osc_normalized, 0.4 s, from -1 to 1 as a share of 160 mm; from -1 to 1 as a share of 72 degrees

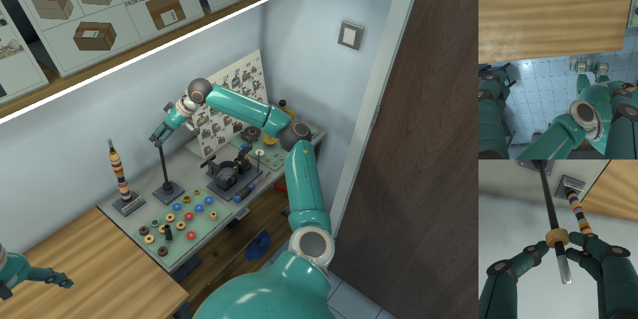R 680 -159 269, 43 45 -78, -56 81 17, 22, tips 0 -20 146, 12 21 147, -12 16 146. L 293 328 396, 0 0 -100, 0 -100 0, 126, tips 0 75 145, 12 -74 147, -12 -74 147. Base. Camera -176 228 1058, 55 -46 -70, -64 -77 1

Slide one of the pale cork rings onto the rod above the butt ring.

[0.000, 0.000, -0.397, 0.000, 0.000, 0.000, 0.90, 0.000, 0.000, 0.000, 0.000, 0.000, 0.000, 0.000, 0.000, 0.000, 0.000, 0.000, 0.000, 0.000, 0.000, 0.000, -1.00, 0.000, 0.000, 0.000, 0.000, 0.000, 0.000, 0.000, 0.000, 0.000, 0.000, 0.000, 0.000]
